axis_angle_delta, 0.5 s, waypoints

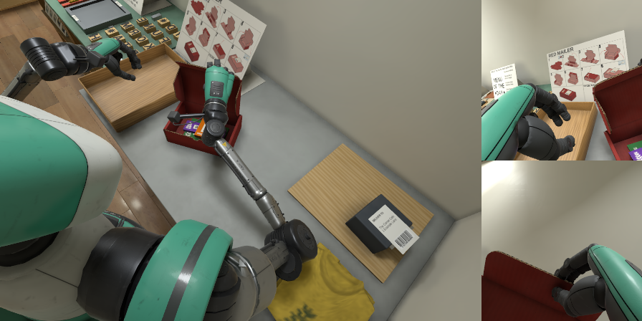R 608 -24 247, 84 32 -43, 45 0 89, 0, tips 16 42 123, 24 55 126, 7 53 126, -10 43 56, -22 42 51. L 509 176 269, 36 -23 -90, -93 -11 -34, 21, tips 15 -29 125, 24 -65 126, 7 -65 126, -10 -40 66, -21 -39 60. Base. Camera 47 -263 734, 51 12 -85, 30 -95 4

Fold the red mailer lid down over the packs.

right position: 1.3 -0.3 -3.6; rotation: 0.05 -1.00 -0.05 14.6; thumb: 0.1 2.3 -1.1; index: -0.4 -1.7 -0.8; middle: -0.2 -1.8 -1.1; ring: 0.0 0.0 0.0; little: 0.1 -0.1 0.1
left position: 0.2 0.0 -0.1; rotation: 0.49 0.84 0.20 0.1; gripper: 2.1; thumb: -0.1 0.0 0.0; index: 0.0 0.0 0.0; middle: 0.0 0.0 0.0; ring: 0.0 0.0 0.0; little: 0.0 0.0 0.0
base: 0.0 0.0 0.0
